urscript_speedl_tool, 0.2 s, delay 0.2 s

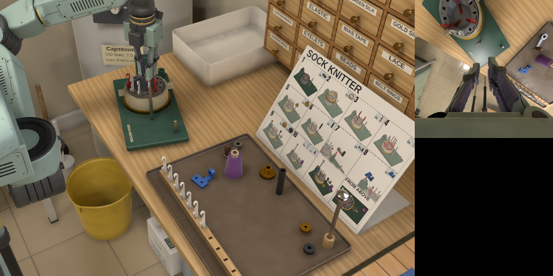R -149 786 1109, -1 100 1, 91 1 -41, 17. Base. Camera 1016, 1 68 73, 100 -2 0

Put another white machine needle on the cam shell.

speedl(in_tool([-0.154, 0.208, 0.053, 0.01, 0.00, 0.43]), a=5)
rq_move(219)
set_base([0.000, 0.000, 0.00])
